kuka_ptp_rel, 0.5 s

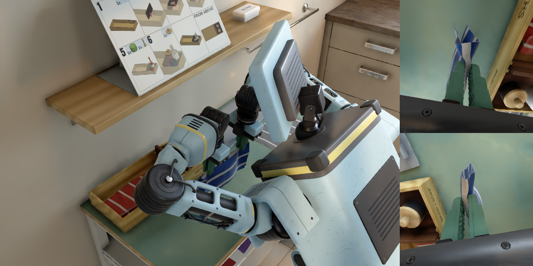R joints 142 10 -76 111 102 -101 14, 391 16 157, 15 0 -99, -99 0 -15, 8. L joints -9 133 74 130 116 -84 -11, 394 181 158, 14 0 -99, 99 1 14, 8. Torso joints 248. Base. Camera -276 887 1052, 56 -56 -61, -73 -68 -4

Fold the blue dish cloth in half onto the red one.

R: PTP_REL {A1 -0.04, A2 0.05, A3 -0.02, A4 -0.03, A5 -0.03, A6 0.01, A7 -0.08}
R: GRIP(8.1)
L: PTP_REL {A1 -0.05, A2 0.06, A3 -0.02, A4 -0.09, A5 -0.02, A6 0.01, A7 -0.03}
L: GRIP(8.3)
SET_base({forward 5.4, left 79.6, turn_left 0.00})
